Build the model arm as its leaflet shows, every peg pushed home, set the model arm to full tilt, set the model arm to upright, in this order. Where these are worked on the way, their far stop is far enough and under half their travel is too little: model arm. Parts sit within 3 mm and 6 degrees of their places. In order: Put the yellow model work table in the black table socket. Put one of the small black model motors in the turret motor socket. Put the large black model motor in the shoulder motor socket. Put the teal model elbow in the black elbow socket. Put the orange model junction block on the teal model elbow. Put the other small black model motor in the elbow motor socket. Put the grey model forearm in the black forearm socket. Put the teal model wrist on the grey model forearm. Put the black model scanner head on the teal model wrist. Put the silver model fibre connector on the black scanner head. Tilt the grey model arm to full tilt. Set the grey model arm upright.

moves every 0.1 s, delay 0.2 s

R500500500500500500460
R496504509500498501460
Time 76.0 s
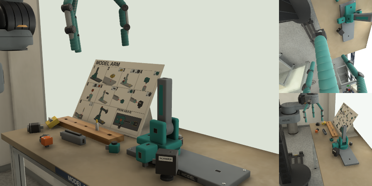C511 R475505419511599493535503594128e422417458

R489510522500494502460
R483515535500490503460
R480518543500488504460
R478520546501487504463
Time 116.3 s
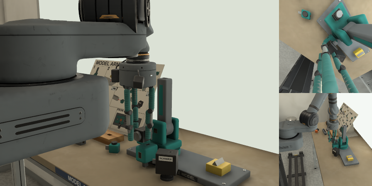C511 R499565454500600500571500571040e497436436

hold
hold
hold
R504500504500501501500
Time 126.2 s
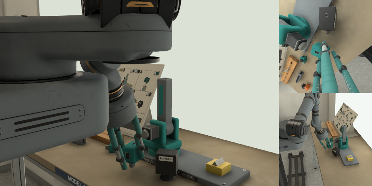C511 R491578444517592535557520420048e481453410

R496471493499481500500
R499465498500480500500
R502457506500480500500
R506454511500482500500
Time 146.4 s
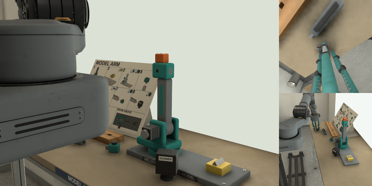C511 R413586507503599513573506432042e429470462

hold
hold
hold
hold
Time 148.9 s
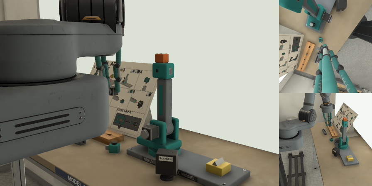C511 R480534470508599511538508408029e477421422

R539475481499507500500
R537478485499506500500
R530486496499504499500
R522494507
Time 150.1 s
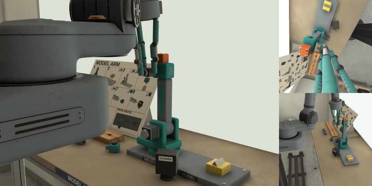C511 R505521462510599509526506404029e489417406

R505499506
R505500506
R504500504
R502499502501500500500
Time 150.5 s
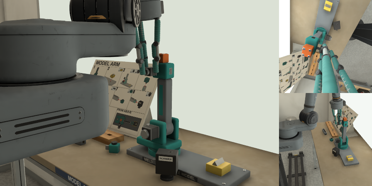C511 R506521464510599509526506404029e489418408

hold
R500500501
hold
R501500502
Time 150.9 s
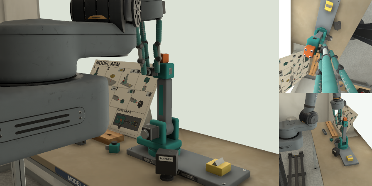C511 R507521465509599509526507404029e490418408

R504500504
R505500505
R505500505501500499500
R504500504
hold
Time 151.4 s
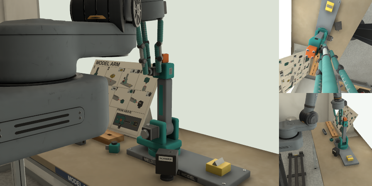C511 R508521466509599509526506404029e491418410

R502500503
R500500501
R499500500
hold
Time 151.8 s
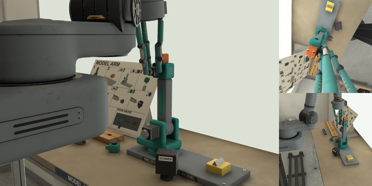C511 R508521466510599509526507404029e491418410

hold
R499500500500500500515
R500500500499500500510
hold
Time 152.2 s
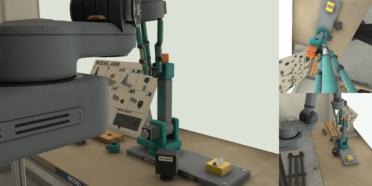C511 R508521466510599510526507404029e490418409

hold
R500500500
hold
hold
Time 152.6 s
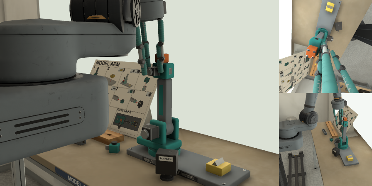C511 R508521466510599509526506404039e490418410

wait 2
R499486499
R495474499500499500500
R486476504500495500500
R476488512500491501516
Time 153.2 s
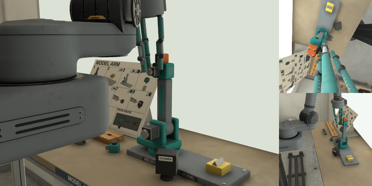C511 R508517466510599509526506404039e490418409

R468505521500487501500
R463519526500484501500
R462525526500483501500
R462527525500483501500
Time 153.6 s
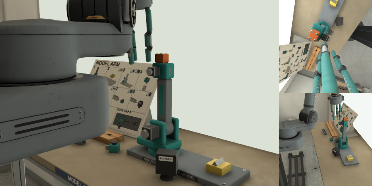C511 R497515472508599511540507409048e486417409

R463529524500482502500
R464530523501482502500
R464531523501482502500
R465531523501482502500
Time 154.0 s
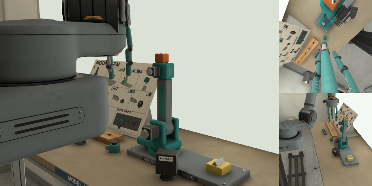C511 R481527482503599511563506422055e481422423

R465533522501482501500
R466534521501483501500
R466534521501482502500
R467534521501482502500
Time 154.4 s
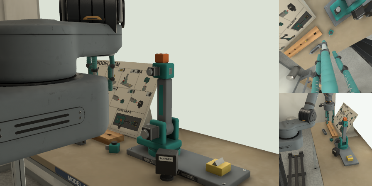C511 R466541492499599511581507441055e474429437

R467535520501482502500
R467536520501482502500
R468536520501483502500
R471536518501484502500
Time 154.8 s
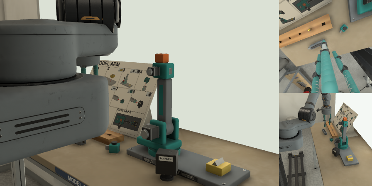C511 R451556500494599509593509465055e466441450

R480533513501489501500
R490528508502495501500
R496516504
R500505501
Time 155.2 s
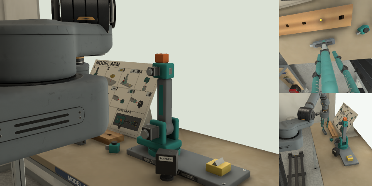C511 R440570507491599507598510483055e458455460

hold
R501500500500500500500
hold
hold
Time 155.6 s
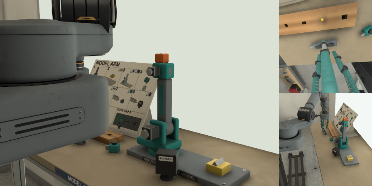C511 R440573507490599509598511484055e458458461

R499512501
R497524502
R497530502500500499500
R497526503501500499500
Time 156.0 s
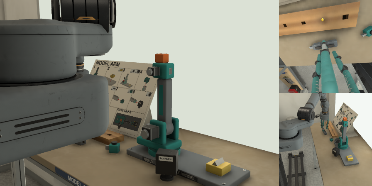C511 R439577507490599508598511484055e458460462

R498515501
hold
hold
R500500500500500500483
